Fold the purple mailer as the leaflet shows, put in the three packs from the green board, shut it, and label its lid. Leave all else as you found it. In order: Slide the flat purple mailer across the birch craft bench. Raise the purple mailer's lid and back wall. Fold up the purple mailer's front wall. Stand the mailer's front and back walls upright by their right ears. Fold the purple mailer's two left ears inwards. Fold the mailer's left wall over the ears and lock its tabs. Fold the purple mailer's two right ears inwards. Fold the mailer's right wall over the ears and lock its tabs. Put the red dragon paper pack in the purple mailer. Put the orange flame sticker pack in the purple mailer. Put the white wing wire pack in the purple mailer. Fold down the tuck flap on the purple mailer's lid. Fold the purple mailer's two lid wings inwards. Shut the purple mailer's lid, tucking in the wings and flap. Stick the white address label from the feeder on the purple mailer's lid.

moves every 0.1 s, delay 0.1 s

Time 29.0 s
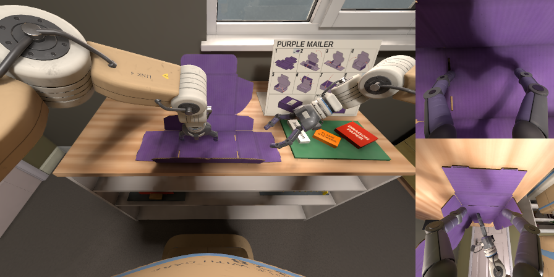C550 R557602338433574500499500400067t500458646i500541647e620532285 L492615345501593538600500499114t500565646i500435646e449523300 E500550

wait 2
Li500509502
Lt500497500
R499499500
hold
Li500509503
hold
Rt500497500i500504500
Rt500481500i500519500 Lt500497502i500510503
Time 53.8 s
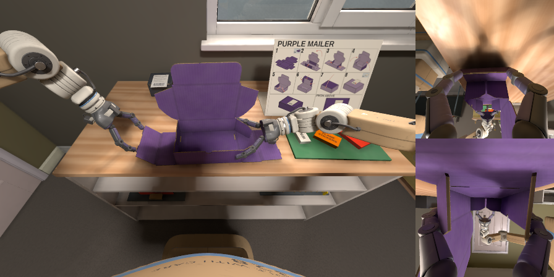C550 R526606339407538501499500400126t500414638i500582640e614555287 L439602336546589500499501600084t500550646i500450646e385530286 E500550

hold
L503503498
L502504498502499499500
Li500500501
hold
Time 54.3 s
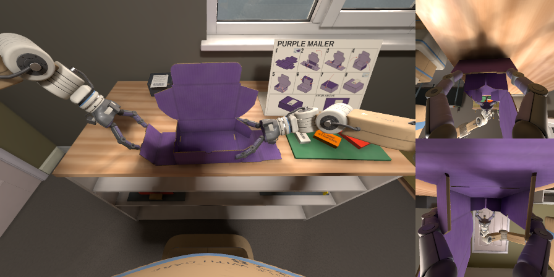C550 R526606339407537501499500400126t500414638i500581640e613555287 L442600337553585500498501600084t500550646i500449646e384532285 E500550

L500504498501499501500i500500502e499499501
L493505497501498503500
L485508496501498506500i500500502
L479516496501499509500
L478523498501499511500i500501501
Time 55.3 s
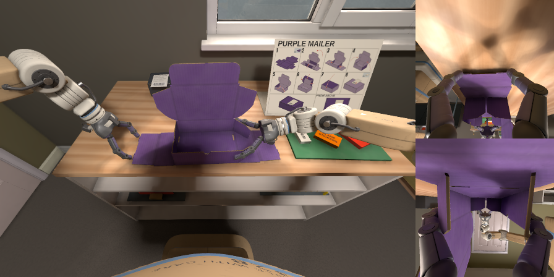C550 R525606338407538500500500400126t500414639i500582640e614555287 L431614335535594500497501600084t500551646i500450648e385533286 E500550

L512503499i500502500
L512503499t500499500
L510502500i500503501
L508498500i500504501
L508493500
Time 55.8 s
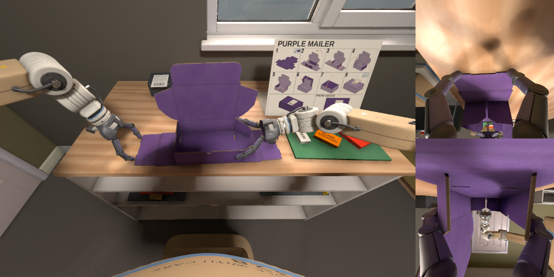C550 R526606339407538500500500400126t500414639i500582640e614554288 L433615335533594501498500600086t500551646i500448646e387533288 E500550

L509487500i500505502
L511483500t500498501
L514481500501498497500i500506502
Rt500514507i500477509 L516481500501498495500
L517483500501498492500i500507501
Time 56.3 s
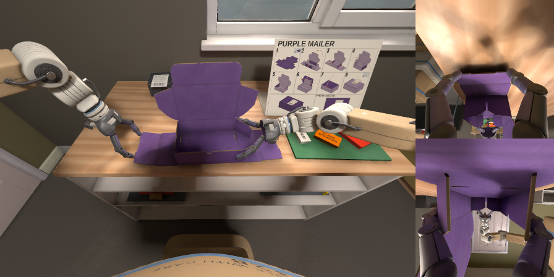C550 R526606338407538500500500400126t500414639i500582640e614554287 L435609335533594500498500600085t500550646i500448646e387530288 E500550

L519486500501498490500
L520489501501498487500
L519492500501498486500i500507502
L512498500501498490500i500508502
L506502499i500509502
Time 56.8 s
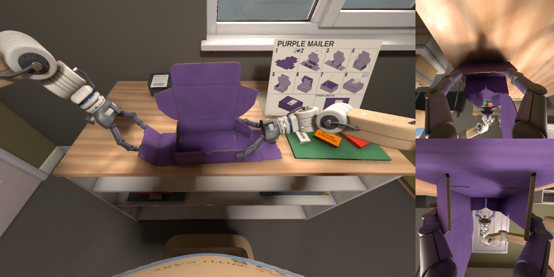C550 R526606339407537500500500400126t500414639i500582640e613554288 L442600336550587501498501600085t500549646i500448646e384531286 E500550

Lt500500499
Li500509502
hold
L497505498501498501500i500510501
L489506496502498503500
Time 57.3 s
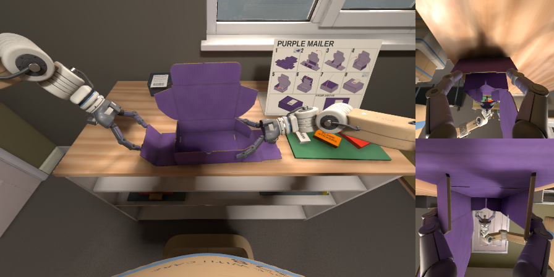C550 R526606339407537500500500400126t500414639i500582640e613555288 L443599336553585500498501600084t500550645i500449647e383531286 E500550

L481511495502498507500i500509501
L476519496502498510500t500500501
L479526497501499511500
L486528499501499510500i500504501
L495524500501499508500i500502501e508505507
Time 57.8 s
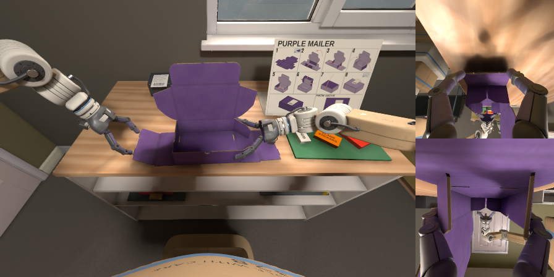C550 R525606338407538501499500400126t500414639i500581641e614555288 L433607334542591501496501600078t500550646i500455647e382532284 E500550

L503519499501499505500i500501501e507504508
L509511499i500500501
L512504500i500499500
L513504500
Li500498501
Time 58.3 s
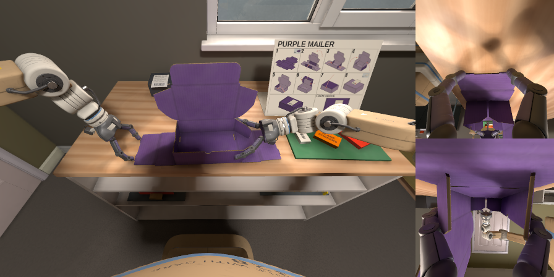C550 R526606339407538501499500400126t500414639i500581641e614555288 L432615334534594500496501600079t500550646i500455647e385533287 E500550

L510501500i500497501
L509497500
L510491500t500501500i500496501
L511485500
L513482499i500497500
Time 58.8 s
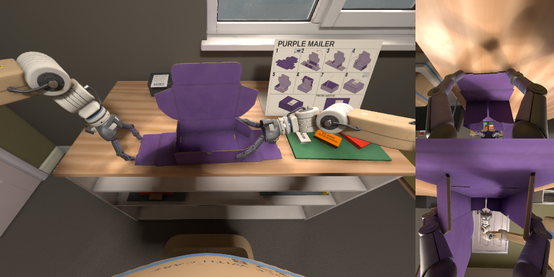C550 R526606339407538500500500400126t500414639i500582641e614554287 L434614334533594501497500600081t500550646i500452647e386533287 E500550

L515481499500498497500
L517482500501497494500
L518484500501497490500
L519487500501497487500
L518492500501498486500i500498502
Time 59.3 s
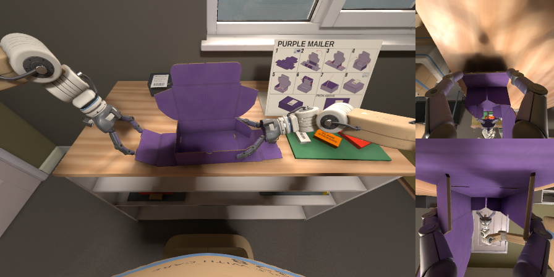C550 R526606339407538500500500400126t500414639i500581641e614554288 L438604334539592501497500600083t500550646i500451646e385529286 E500550

L515496499501498488500
hold
L504503498501498498500
Li500498502
hold
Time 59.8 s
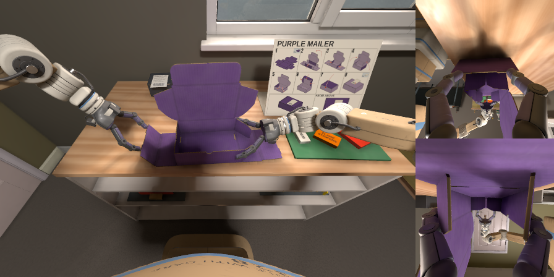C550 R526606339407537500500500400126t500414639i500581641e613554288 L443600335552585501496501600083t500550646i500450646e382531284 E500550

L501505498
L493506497501499502500t500499500
L485508496501498505500
L479515497502498508500
L477523497502499511500i500499501
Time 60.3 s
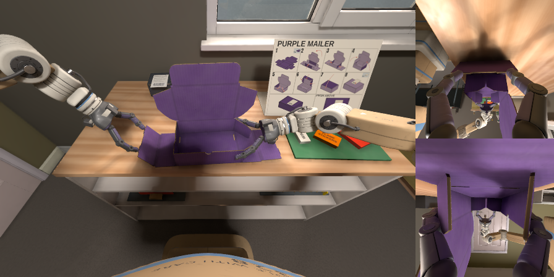C550 R525606338407537500500500400126t500414639i500581641e613555288 L441600335551586501496502600083t500550646i500450647e382531284 E500550

L482528497501499511500
L490527498501499509500
Rt500513506i500479508 L499523499501499506500t500501500i500501500
Rt500512505i500480508 L506516499501499504500
Ri500481508 L511508500
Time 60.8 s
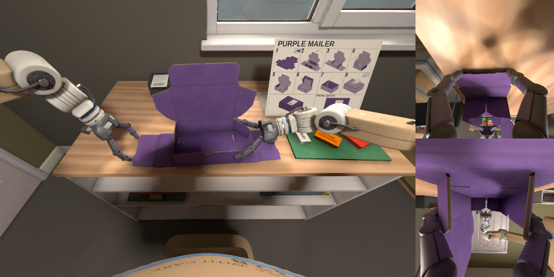C550 R525606338407537500500500400126t500414639i500582640e613555288 L432614334535593501495500600084t500550646i500449648e383534285 E500550

Rt500511505 L513504500i500502500
Rt500513506i500477509 L512503500501499499500
Lt500499500i500503501
Rt500514506i500476509 L509499500i500504501
L509494500
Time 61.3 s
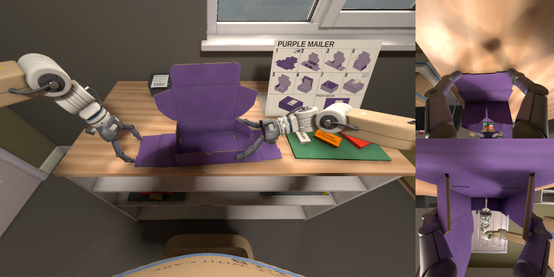C550 R526606338407537499501500400126t500414639i500583640e613554288 L433615334533594501496500600086t500551646i500448646e385534287 E500550

L511488500i500505501
L512483500
L514481500501498497500i500506502
L516481500501497496500t500498501
L518483501501497492500i500506502
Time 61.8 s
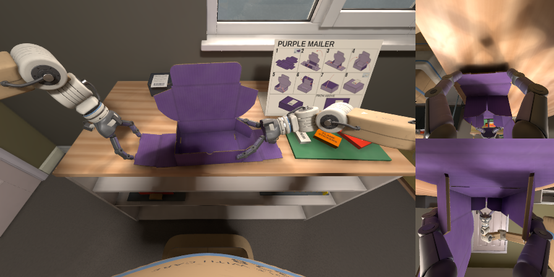C550 R526606338407537499501500400126t500415639i500583640e613554288 L435610334533594501497500600086t500551646i500448646e386531287 E500550

L519485501501497489500i500506502e496501496
L520489501501497487500i500507502e494505495
L519493500502498486500e491509493
L513498500502498490500t500499500i500508502
hold
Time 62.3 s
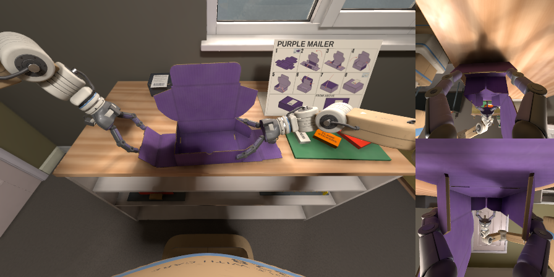C550 R526606339407537499501500400126t500415639i500582640e613554288 L442600335549587501497501600085t500550646i500448646e383530285 E500550

Li500509502
hold
hold
L495505497501498501500i500510502
L487506495501498503500t500499499
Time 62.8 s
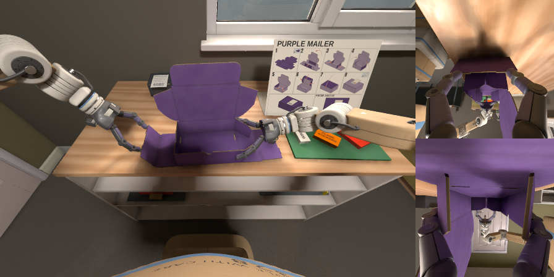C550 R526606339407537499501500400126t500415639i500583640e613554288 L443600335552585501496501600084t500550646i500449647e382531284 E500550

L480512495501498507500i500509501
L477518496501498509500
L481521497501499510500t500501500
L486520498501499509500i500502500
L491512498501500506500i500496499
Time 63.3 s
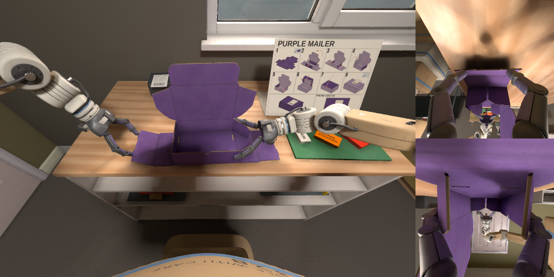C550 R524607338407537500500500400126t500415639i500582641e613555288 L433608333541591502494501600075t500549646i500458648e381531283 E500550

Li500494499
Li500494499
hold
hold
Rt500514507i500478508 L496501502500500494500
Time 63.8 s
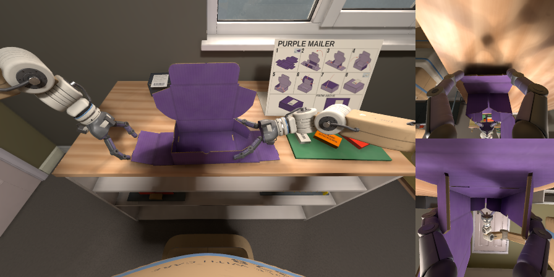C550 R524607338407537501499500400126t500415639i500581641e614555287 L432610332538593502494500600082t500550646i500452647e381532283 E500550

L492505505501501486500i500499500
L491509504501502482500
L494510502501501482500
Rt500513506i500482507 L500509501501500484500
Rt500511505i500485506 L505508500501500488500
